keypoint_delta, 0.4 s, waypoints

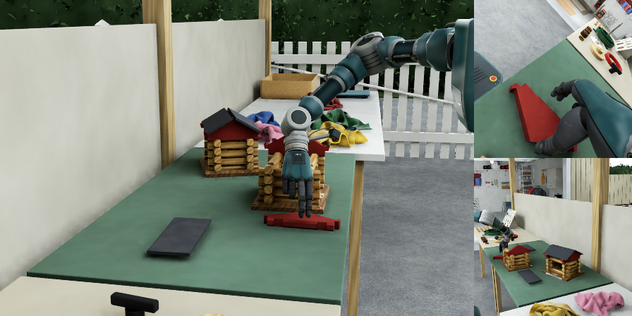R 165 472 1453, 0 100 0, -2 0 -100, 86, tips 15 -4 124, 24 97 126, 6 97 125, -10 40 66, -22 39 60. Base. Camera 524, 0 23 97, 100 1 0

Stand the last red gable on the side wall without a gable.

R501536507498499495502499504t500501500i500499500m500500500r500500500l500500500 B500500500
